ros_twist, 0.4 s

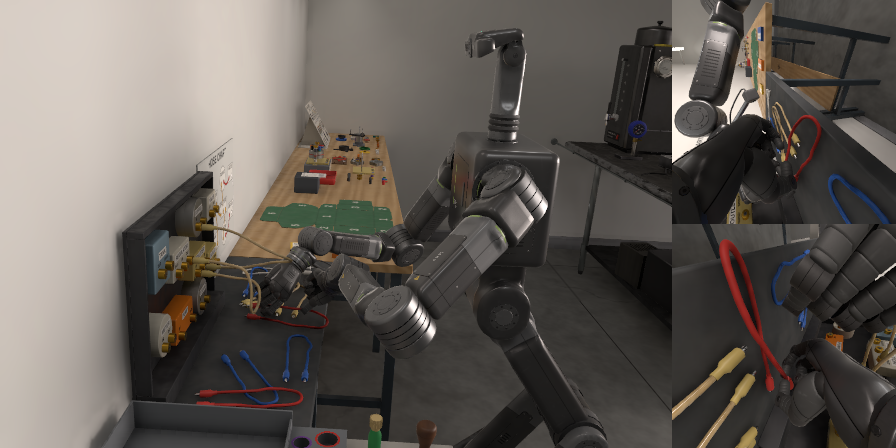R 534 -48 853, 72 -7 -69, 0 100 -10, 0, tips 17 38 105, 21 55 107, 7 44 67, -10 40 59, -21 40 54. L 419 -18 877, 70 -15 -70, 21 98 0, 9, tips 18 -29 106, 18 -64 108, 7 -43 74, -10 -40 66, -22 -39 60. Base. Camera 326 1340 1513, 2 -96 -29, -100 -3 4

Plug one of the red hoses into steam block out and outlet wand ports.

right_twist: {linear: {x: -0.030, y: -0.096, z: 0.007}, angular: {x: 0.08, y: -0.01, z: -0.60}}
right_gripper: {position: 0.000}
right_thumb: {thumb_x: 0.000, thumb_y: 0.000, thumb_z: 0.000}
right_index: {index_x: 0.000, index_y: 0.000, index_z: 0.000}
right_middle: {middle_x: 0.000, middle_y: 0.003, middle_z: -0.007}
right_ring: {ring_x: 0.000, ring_y: 0.003, ring_z: -0.006}
right_little: {little_x: -0.001, little_y: 0.002, little_z: -0.003}
left_twist: {linear: {x: -0.001, y: 0.000, z: 0.001}, angular: {x: 0.00, y: 0.00, z: 0.00}}
left_gripper: {position: 0.009}
left_thumb: {thumb_x: 0.000, thumb_y: 0.000, thumb_z: 0.000}
left_index: {index_x: 0.000, index_y: 0.000, index_z: 0.000}
left_middle: {middle_x: 0.000, middle_y: 0.000, middle_z: 0.000}
left_ring: {ring_x: 0.000, ring_y: 0.000, ring_z: 0.000}
left_little: {little_x: 0.000, little_y: 0.000, little_z: 0.000}
cmd_vel: {linear: {x: 0.000, y: 0.000}, angular: {z: 0.000}}
